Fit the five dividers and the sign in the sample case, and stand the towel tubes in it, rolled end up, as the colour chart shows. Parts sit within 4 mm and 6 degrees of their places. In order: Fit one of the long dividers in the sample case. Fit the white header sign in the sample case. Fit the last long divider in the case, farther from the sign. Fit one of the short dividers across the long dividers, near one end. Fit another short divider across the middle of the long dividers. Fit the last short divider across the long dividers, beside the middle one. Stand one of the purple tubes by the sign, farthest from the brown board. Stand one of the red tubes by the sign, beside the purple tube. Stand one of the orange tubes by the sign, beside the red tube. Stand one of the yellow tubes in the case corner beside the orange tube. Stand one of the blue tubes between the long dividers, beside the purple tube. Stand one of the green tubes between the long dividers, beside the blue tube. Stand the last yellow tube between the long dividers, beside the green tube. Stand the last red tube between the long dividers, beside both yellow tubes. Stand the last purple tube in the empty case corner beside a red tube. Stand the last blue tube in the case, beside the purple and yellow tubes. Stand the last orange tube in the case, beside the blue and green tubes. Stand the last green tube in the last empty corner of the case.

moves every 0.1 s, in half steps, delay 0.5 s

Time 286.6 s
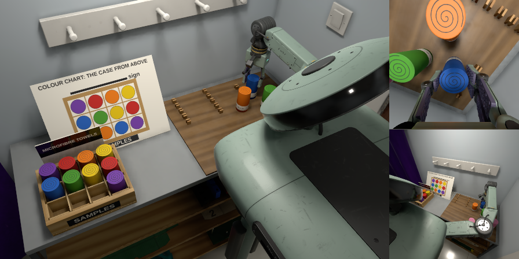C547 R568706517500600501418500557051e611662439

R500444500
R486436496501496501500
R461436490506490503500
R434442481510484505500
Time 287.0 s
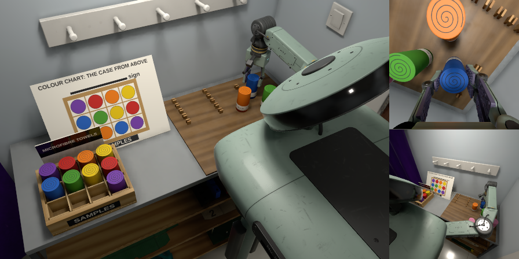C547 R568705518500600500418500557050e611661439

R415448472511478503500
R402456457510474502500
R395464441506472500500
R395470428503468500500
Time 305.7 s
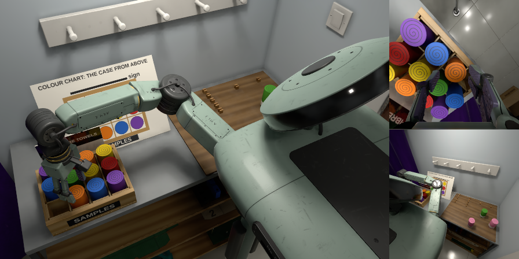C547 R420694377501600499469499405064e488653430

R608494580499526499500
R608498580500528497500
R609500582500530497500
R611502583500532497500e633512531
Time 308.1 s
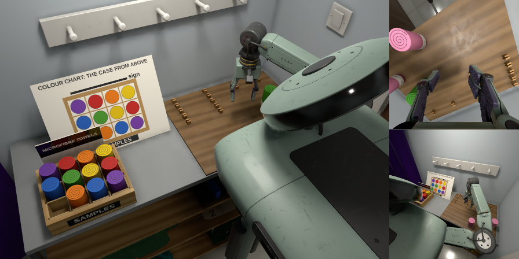C547 R554691477500600499400500508064e621655424

R538504533503512497500
R516502518
R504500507501502499500
hold
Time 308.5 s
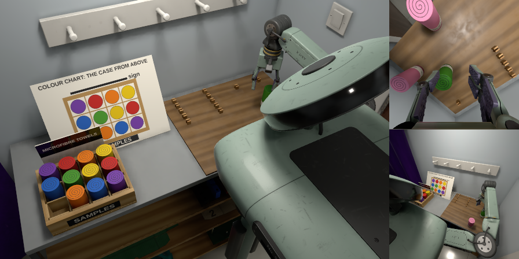C547 R576692494499600499404500527064e624658422

hold
hold
hold
hold
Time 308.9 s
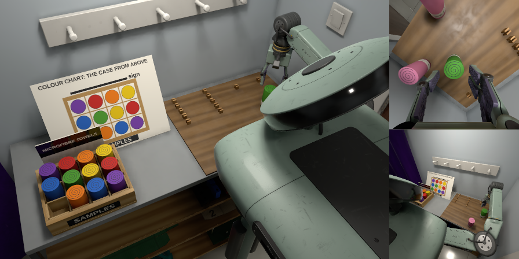C547 R584693500500600500406500534064e623658423

R499512499e503498494
R499524499e503496492
R500530500e503492489
R500534500e505498490
R500534500
R500534500
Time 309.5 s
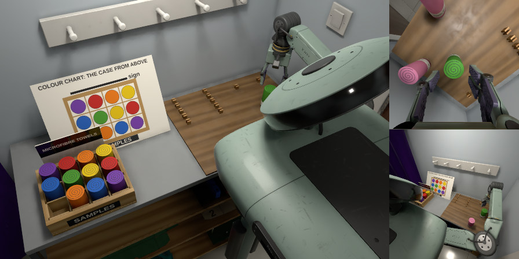C547 R583693500500600500406500534064e623658423

R500528500
R500524500
R500514500
hold
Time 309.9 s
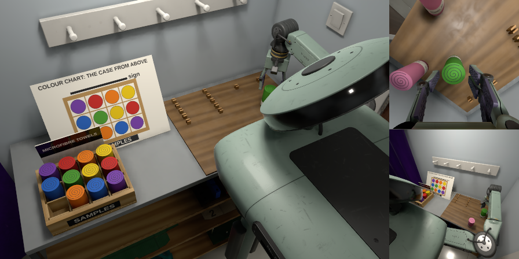C547 R583700500500600500406500534064e624657422

hold
R500500500500500500480
hold
hold
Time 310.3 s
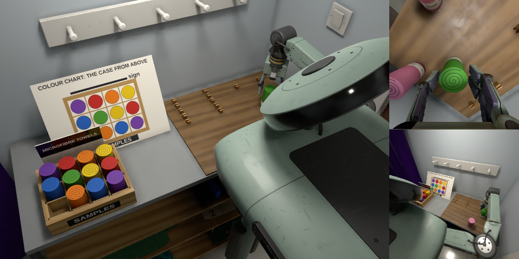C547 R583706500500600500406500534064e625661421

hold
hold
hold
R500498500500500500491
R500486500
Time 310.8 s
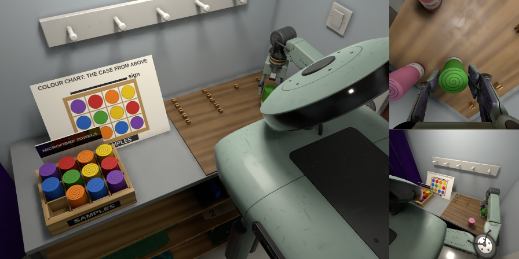C547 R583706500500600500406500534057e625661421

R500470500
R500452500
R494440497
R465440473500494500500
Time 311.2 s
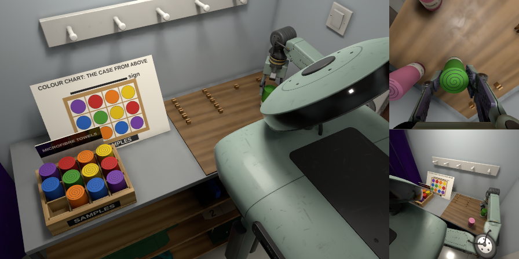C547 R583706500500600500406500534050e625661421

R430448450500490500500
R409460432500486500500
R396468424499482501500
R391476421499478501500
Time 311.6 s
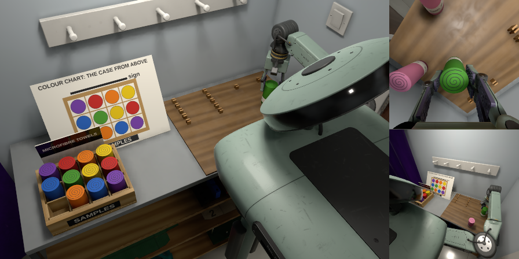C547 R583698500500600500406500534050e624658421

R389480419499476501500
R389484419499474501500e475490528
R389486419499472501500e468502545
R389490419499470501500e458494549
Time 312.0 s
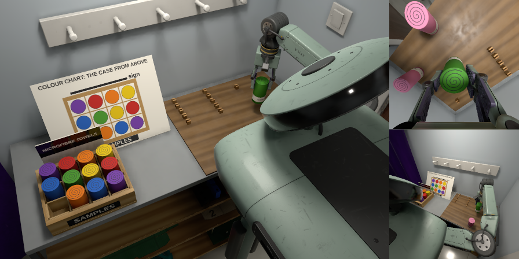C547 R568688488500600501403500526050e622652420

R391490421497468500500e448478544
R389490419497468500500e438470542
R391490421499468501500e430476547
R389490419499468501500e415496567
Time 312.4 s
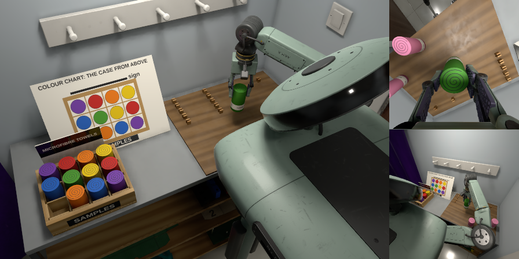C547 R544684471501600501400500508050e618648423

R389490419499468501500e405496565
R386492419499466501500e386500565
R386492419499466501500e377498555
R391492421499468501500e367508550
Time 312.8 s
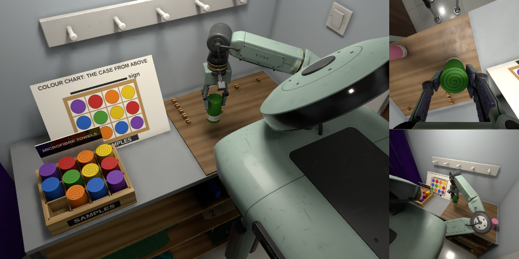C547 R520681453501600501401501484050e607644433

R389490419499466501500e359504535
R391492421500466503500e363492513
R392492422500468503500e357504506
R391492421499468501500e356508493
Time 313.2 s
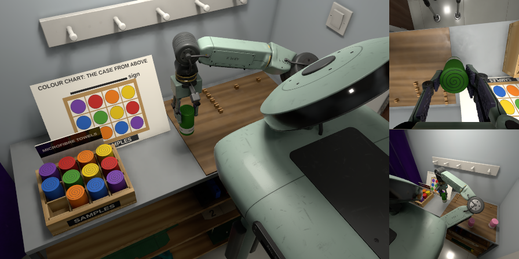C547 R496679436501600501408501460050e585642446

R391494421499468501500e365498473
R391492421500470503500
R391492421500470503500
R388494421500470503500
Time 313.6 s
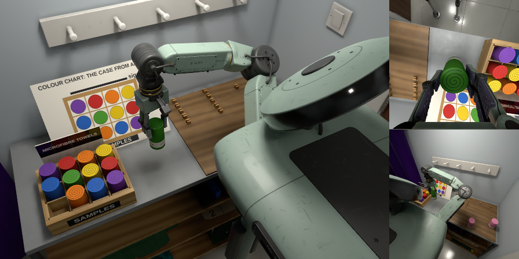C547 R472677418501600501421501438050e555641453

R388496421500472503500
R389498422500474503500
R389500422500474503500
R393502424500476503500
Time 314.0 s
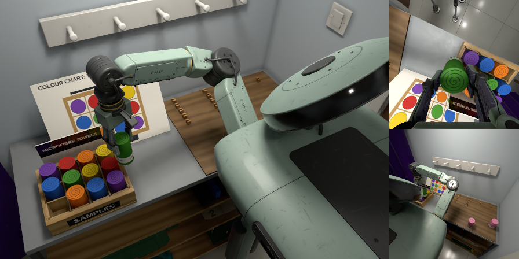C547 R448675401501600500438501422050e524641448

R402506430501480504500
R426510448501484504500
R455514471500488506500
R479510492498494504500
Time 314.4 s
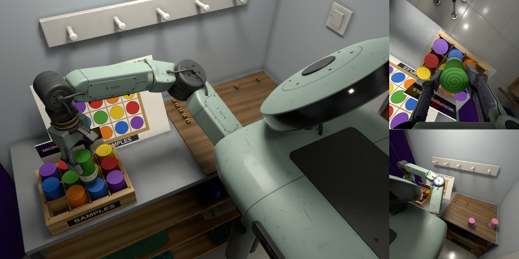C547 R424675383502600500456501410050e498641432

hold
hold
hold
hold
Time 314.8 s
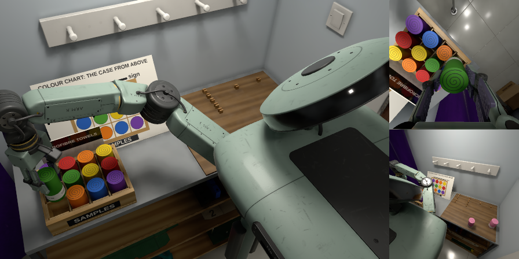C547 R406676370501600500469501405050e480645412

hold
hold
R499514501
R497530500500500497500
R497550500499500496500
